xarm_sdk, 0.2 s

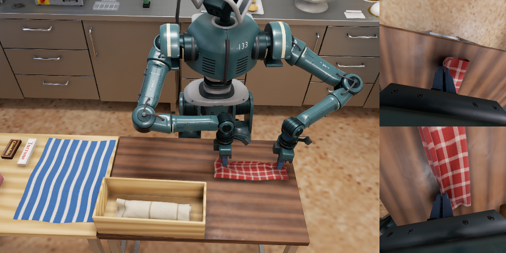R 347 -2 27, 11 6 -99, 99 -10 10, 3. L 376 217 26, 8 -8 -99, 99 -11 9, 3. Base. Camera 1245 -200 1171, -69 4 -72, 5 100 1
right.set_servo_cartesian([346.9, -1.7, 26.7, 174.1, -4.0, 84.7])
right.set_gripper_position(21)
left.set_servo_cartesian([375.9, 216.8, 26.2, 174.7, 4.1, 83.3])
left.set_gripper_position(24)
base.move(0.0, 0.0, 0.0)

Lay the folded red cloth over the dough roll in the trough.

right.set_servo_cartesian([347.2, -1.8, 53.9, 176.2, -3.8, 84.2])
right.set_gripper_position(0)
left.set_servo_cartesian([376.5, 216.7, 53.4, 176.5, 4.1, 83.4])
left.set_gripper_position(0)
base.move(0.1, 0.0, 0.0)
